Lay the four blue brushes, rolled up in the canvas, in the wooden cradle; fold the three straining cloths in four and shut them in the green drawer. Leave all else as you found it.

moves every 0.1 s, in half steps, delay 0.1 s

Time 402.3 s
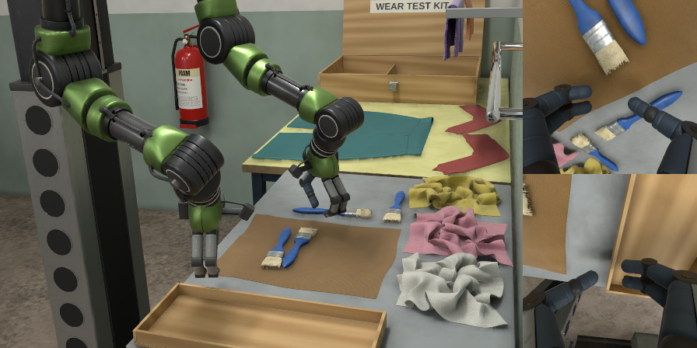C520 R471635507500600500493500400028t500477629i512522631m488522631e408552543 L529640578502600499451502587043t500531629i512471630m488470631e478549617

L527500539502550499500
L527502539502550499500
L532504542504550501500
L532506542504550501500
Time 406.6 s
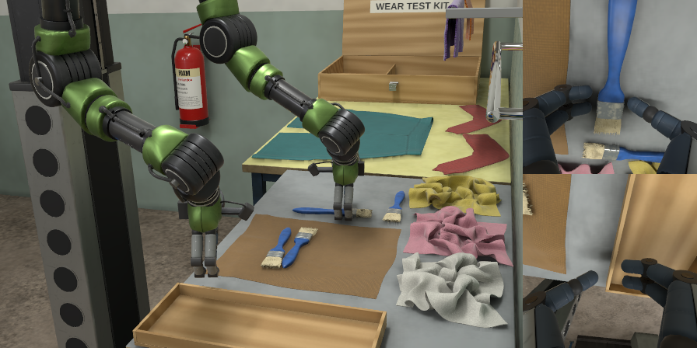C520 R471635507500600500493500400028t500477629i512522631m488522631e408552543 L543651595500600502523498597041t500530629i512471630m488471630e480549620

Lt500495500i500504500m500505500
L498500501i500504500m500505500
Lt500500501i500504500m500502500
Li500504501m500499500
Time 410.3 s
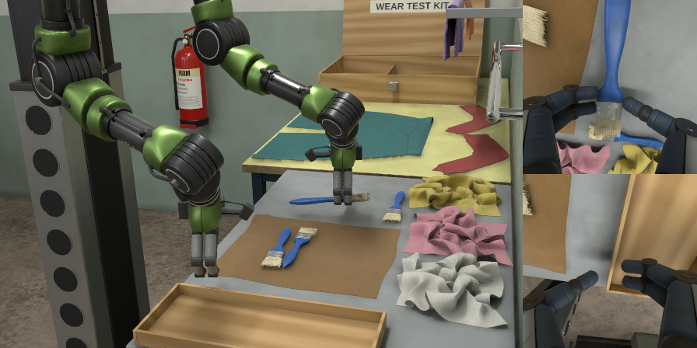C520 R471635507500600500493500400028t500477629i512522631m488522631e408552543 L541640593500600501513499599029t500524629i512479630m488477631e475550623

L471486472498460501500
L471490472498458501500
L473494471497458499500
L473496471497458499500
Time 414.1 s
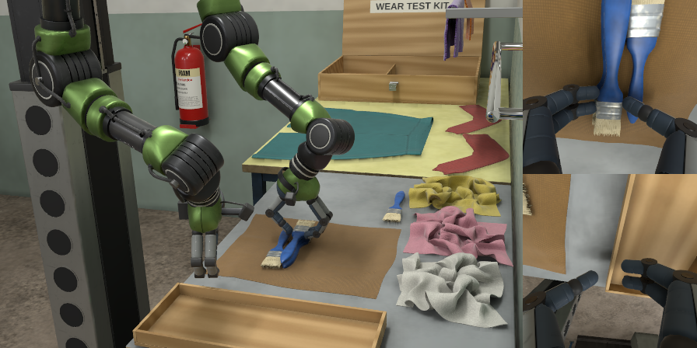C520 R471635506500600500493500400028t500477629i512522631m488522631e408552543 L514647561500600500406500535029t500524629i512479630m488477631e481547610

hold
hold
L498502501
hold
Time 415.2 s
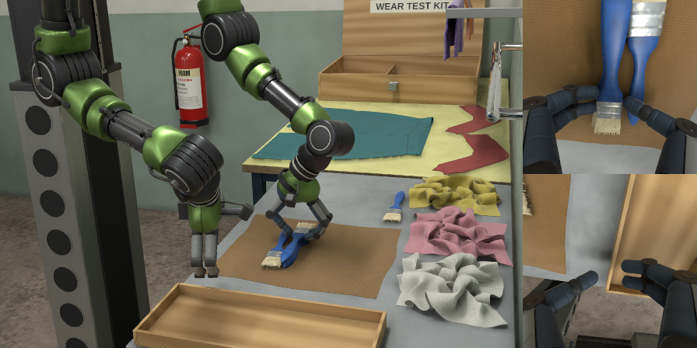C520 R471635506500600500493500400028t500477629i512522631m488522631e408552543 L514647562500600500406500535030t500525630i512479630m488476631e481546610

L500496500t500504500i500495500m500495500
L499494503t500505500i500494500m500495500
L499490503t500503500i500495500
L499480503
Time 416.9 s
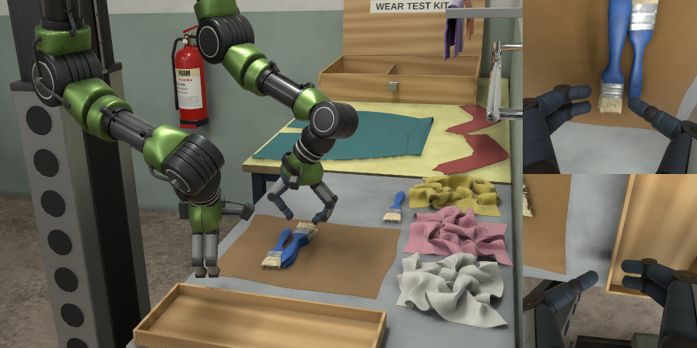C520 R472635506501600500493500400028t500477629i512522631m488522631e410552542 L517639563501600500406501535044t500531630i512470630m488470631e479548614

B547500502
B548500502
B543500501
B531500501
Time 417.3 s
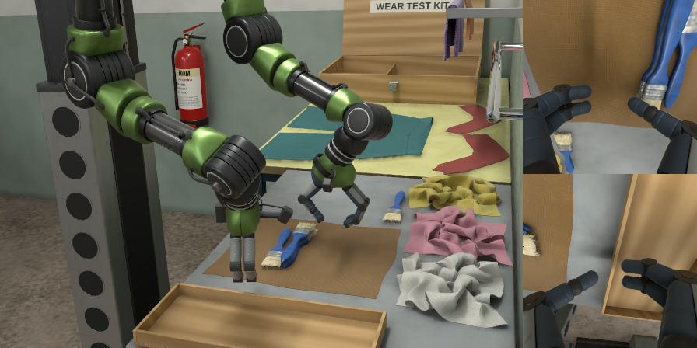C520 R490635500500600500494500400028t500477629i512522631m488522631e427552536 L535639558500600500406500535044t500531630i512470630m488470631e496548608

B516500501
hold
hold
hold
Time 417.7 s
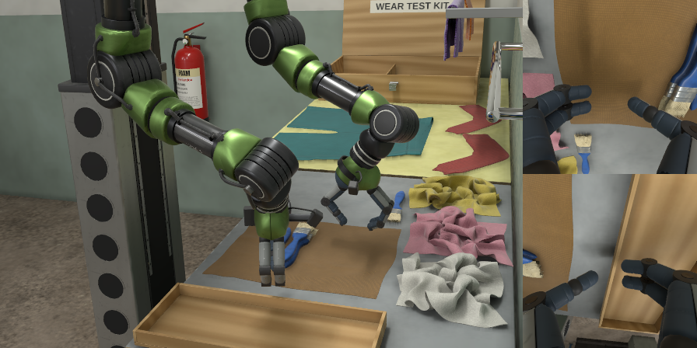C520 R499635498500600500494500400028t500477629i512522631m488522631e435551534 L543639555500600500406500535044t500531630i512470630m488470631e503549607

hold
L509502497
hold
hold
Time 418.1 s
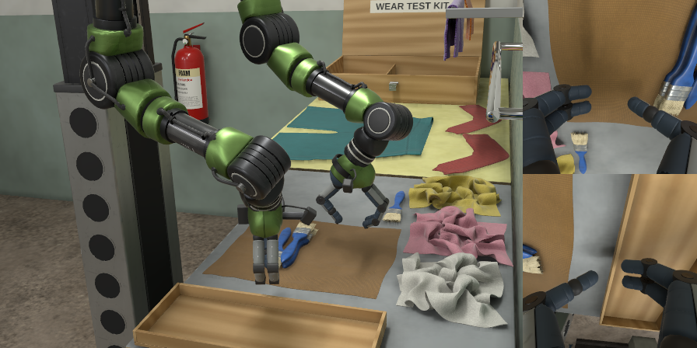C520 R497635498501600500494500400028t500477629i512522631m488522631e435552534 L542639555500600500406500535044t500531630i512470630m488470631e504548606

hold
hold
hold
hold
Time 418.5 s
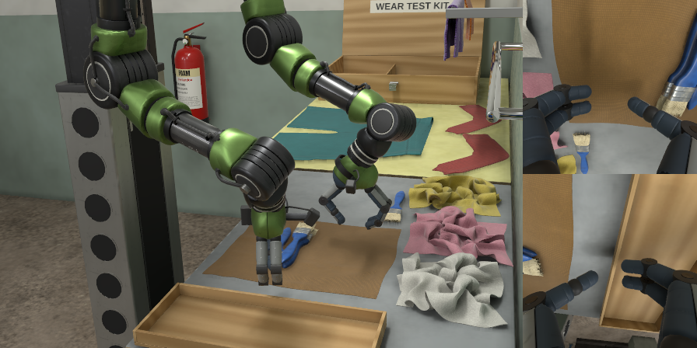C520 R498635498500600500494500400028t500477629i512522631m488522631e435552534 L542639555500600500406500535044t500531630i512470630m488470631e504548606

hold
L512500515
L520500533
L535500558
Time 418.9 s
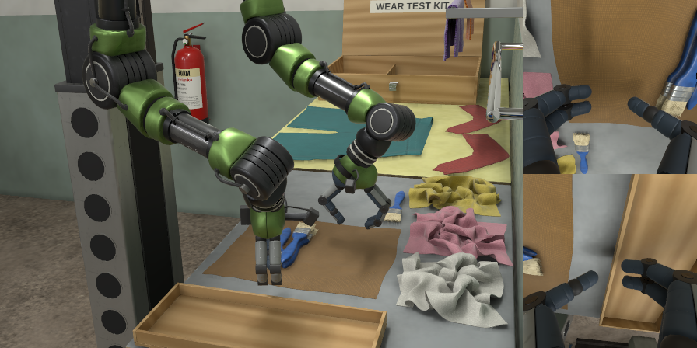C520 R498635498500600500494500400028t500477629i512522631m488522631e435552534 L543639555500600500406500535044t500531630i512470630m488470631e504548606

L547500575499498498500
L557500586
L561500589
L561502591
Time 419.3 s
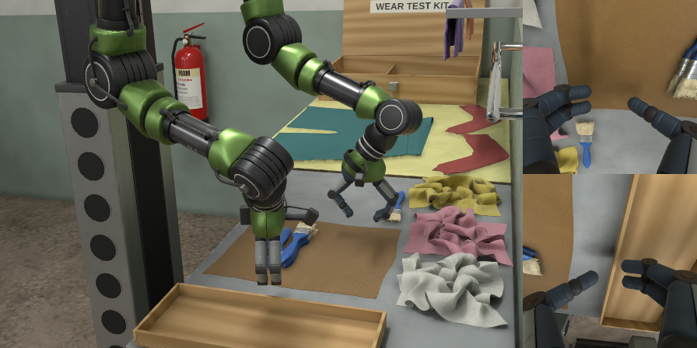C520 R498635498500600500494500400028t500477629i512522631m488522631e435552534 L549639565501600499406501534044t500531630i512470630m488470631e504549610

L561502591
L561506591502498499500
L561508589
L556514582503498501500
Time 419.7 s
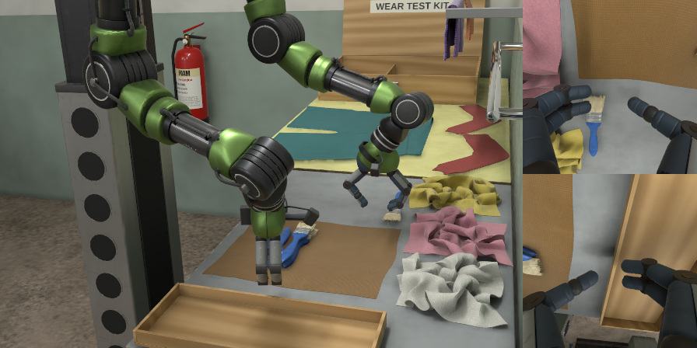C520 R498635498500600500494500400028t500477629i512522631m488522631e435552534 L559640580501600499406501534044t500531630i512470630m488470631e507549614

L552518571503498503500
L542518555
L531514540
L517508526501500502500
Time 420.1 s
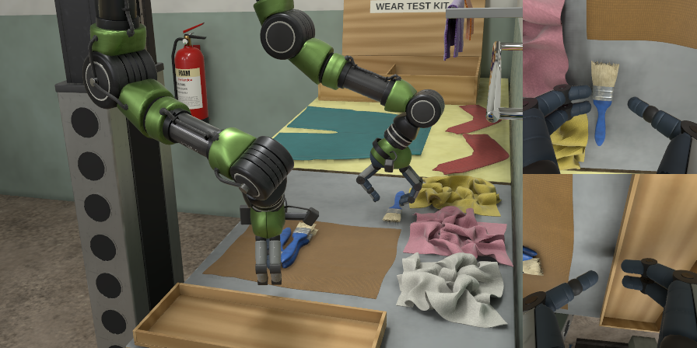C520 R498635498500600500494500400028t500477629i512522631m488522631e435552534 L568642591499600500405499532044t500531630i512470630m488470631e514547615

hold
hold
hold
hold
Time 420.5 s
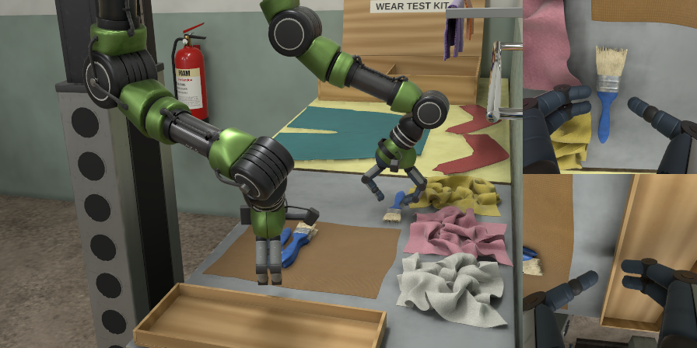C520 R498635498500600500494500400028t500477629i512522631m488522631e435552534 L570644595498600500405498532044t500531630i512470630m488470631e517546615

L500504500502500499500
L501512497
L503520497
L503524497
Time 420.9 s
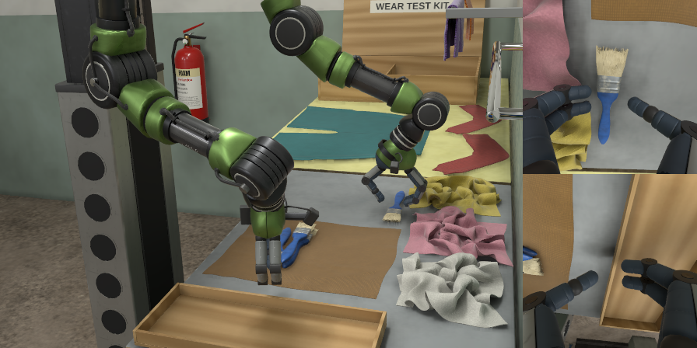C520 R498635498500600500494500400028t500477629i512522631m488522631e435552534 L571645594498600501405498532044t500531630i512470630m488470631e518546614

L502526499
L498524501
L498520501
L498514501
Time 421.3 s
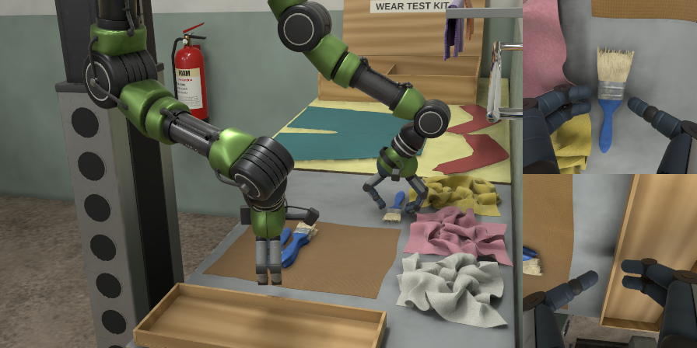C520 R498635498500600500494500400028t500477629i512522631m488522631e435552534 L571649594498600501405498532044t500531630i512470630m488470631e522543613

L498508501
hold
hold
hold
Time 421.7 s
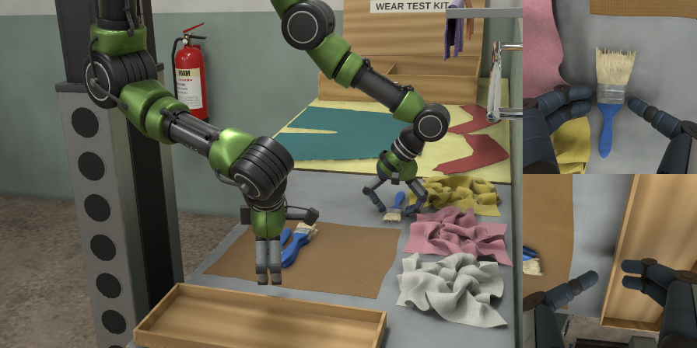C520 R498635498500600500494500400028t500477629i512522631m488522631e435552534 L571650594498600501405498532044t500531630i512470630m488470631e525542612

hold
L498500501m500501499
L498502501
hold
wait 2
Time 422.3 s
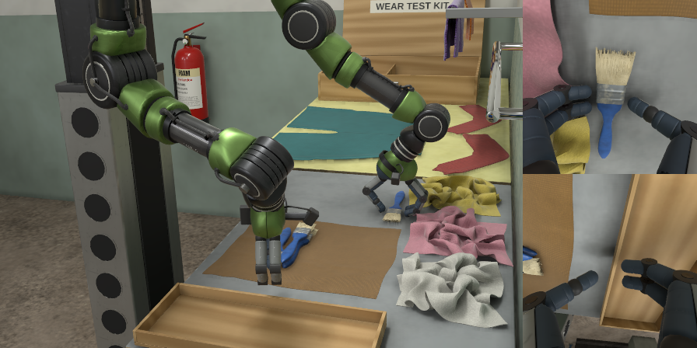C520 R498635498500600500494500400028t500477629i512522631m488522631e435552534 L571651594498600501405498532043t500531629i512470630m488470630e525542612

Lt500501500
hold
Lm500500501
Li500500501
hold
Lm500499500
hold
Lt500496500i500505500m500505500
Lm500505500
L499502503t500495500i500505500
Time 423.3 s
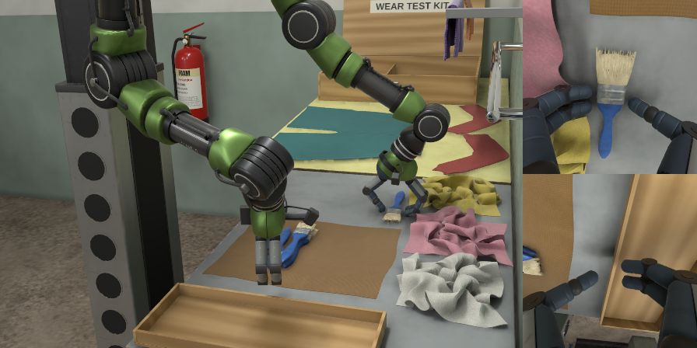C520 R498635498500600500494500400028t500477629i512522631m488522631e435552534 L571651594498600501405498532042t500531629i512471630m488471630e525542612

Lt500496500i500505500m500505500
Lt500496500i500505500m500505500
L500500500t500496500i500505500m500505500
Lt500501500i500499500m500505500
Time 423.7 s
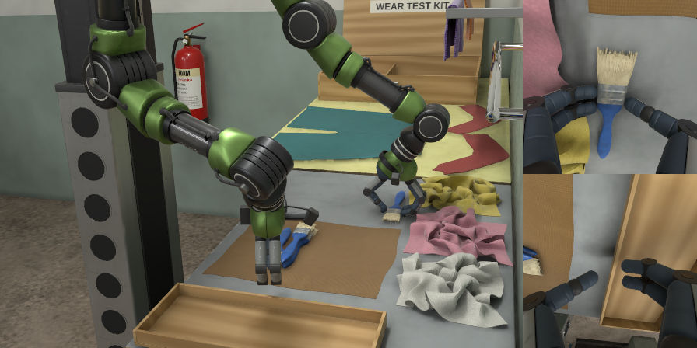C520 R498635498500600500494500400028t500477629i512522631m488522631e435552534 L571651594498600501405498532031t500526629i512477630m488478630e525542612

Lt500500501i500501500m500501500
L498502501t500497499i500502499m500501499
Lt500496499i500503499m500502499
hold
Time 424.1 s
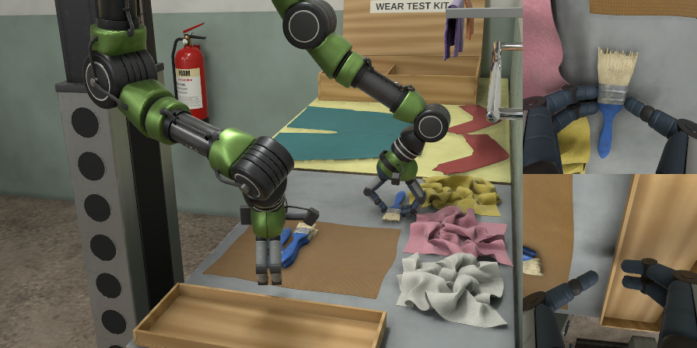C520 R498635498500600500494500400028t500477629i512522631m488522631e435552534 L571651594498600501405498532030t500526629i512478630m488479630e525542612

L498500501
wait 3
L500496500
L500492500
L500486500
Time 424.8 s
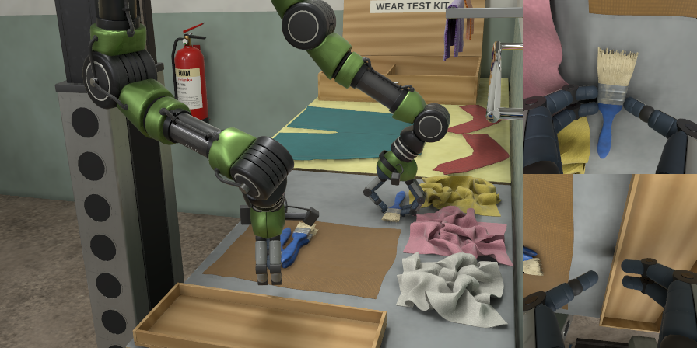C520 R498635498500600500494500400028t500477629i512522631m488522631e435552534 L571651594498600501405498532029t500525629i512478630m488479630e525542612

L498480501
L496478501
L498476501
L498474501
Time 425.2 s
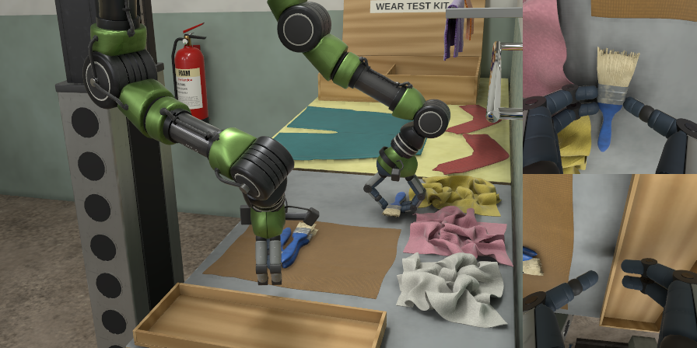C520 R498635498500600500494500400028t500477629i512522631m488522631e435552534 L571648594498600501405498532029t500525629i512478630m488480630e522544613

L498474501
L500474500
L500474500
hold
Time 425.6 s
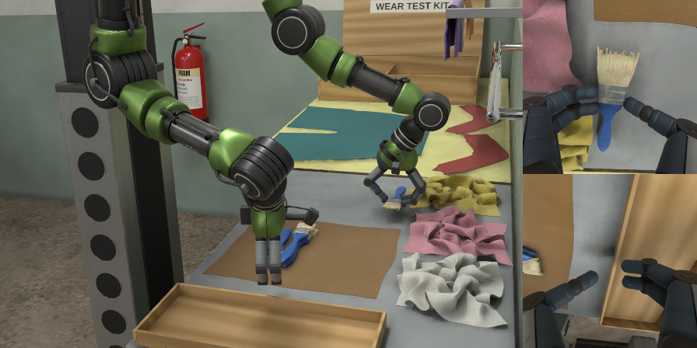C520 R498635498500600500494500400028t500477629i512522631m488522631e435552534 L571644594498600501405498532029t500525629i512478630m488480630e519545614

L498488501
hold
hold
hold
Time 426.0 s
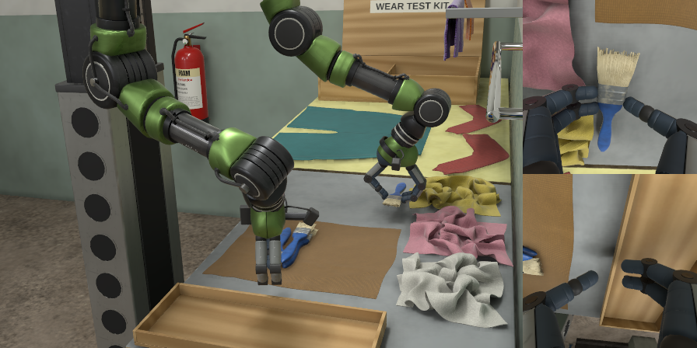C520 R498635498500600500494500400028t500477629i512522631m488522631e435552534 L571642594498600501405498532029t500525629i512478630m488480630e518546614

L487490494499500496500
L472482486497500492500
L448474473495500487500
L432472464495500485500
L421478456495500487500
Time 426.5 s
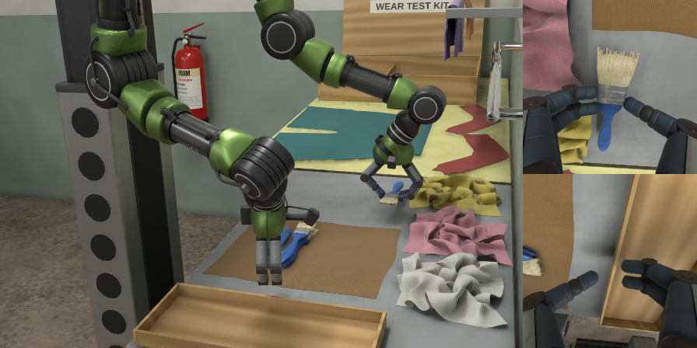C520 R498635498500600500494500400028t500477629i512522631m488522631e435552534 L568640592501600500405501532029t500525629i512478630m488480630e511548616

L418486452497500491500
L416494449495498493500
L416498449496498495500
L416500449496498495500
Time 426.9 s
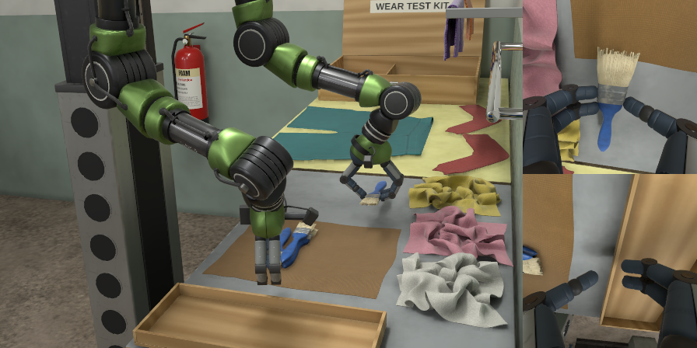C520 R498635498500600500494500400028t500477629i512522631m488522631e435552534 L556637585508600498406508532029t500525629i512478630m488480630e497552620

L415500449496498495500
L415498449496500495500
L415498449496498495500
L415498449495500493500
